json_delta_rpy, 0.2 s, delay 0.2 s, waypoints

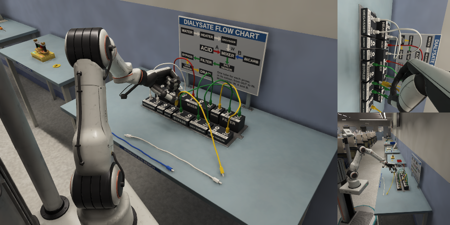R 577 341 175, 49 -66 -58, 80 60 -2, 0, tips 25 56 156, 26 74 157, 9 64 89, -14 61 79, -31 60 72. Base. Camera -34 -521 836, 44 69 -57, 82 -56 -5

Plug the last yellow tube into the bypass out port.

{"arm": {"position": {"x": 72.2, "y": 6.2, "z": -0.9}, "rotation": {"roll": -7.4, "pitch": -4.1, "yaw": 5.8}, "thumb": {"thumb_x": 2.0, "thumb_y": 19.3, "thumb_z": -10.8}, "index": {"index_x": 4.1, "index_y": -17.3, "index_z": -11.2}, "middle": {"middle_x": 0.0, "middle_y": -1.2, "middle_z": 1.3}, "ring": {"ring_x": -0.6, "ring_y": -0.3, "ring_z": 0.2}, "little": {"little_x": 0.6, "little_y": 0.0, "little_z": -0.1}}, "base": {"forward": -0.5, "left": 0.3, "turn_left": 0.0}}
